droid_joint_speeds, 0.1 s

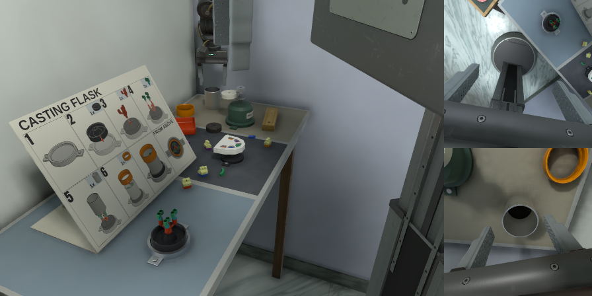R joints 74 84 -130 53 -40 28 -2, 227 -819 103, 0 0 -100, 97 -25 0, 75. L joints 126 4 -94 131 -64 26 -137, 315 28 424, 0 0 -100, 0 -100 0, 110. Torso joints 924. Base. Camera 391 451 519, -13 -87 -48, -99 16 -1

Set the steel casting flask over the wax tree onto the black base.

[-0.64, -0.26, 0.02, -0.26, 0.64, 0.25, 0.45, 0.32, 0.00, 0.00, 0.00, 0.01, 0.00, 0.00, 0.01, 0.00, 0.001, 0.000, 0.000, 0.00]
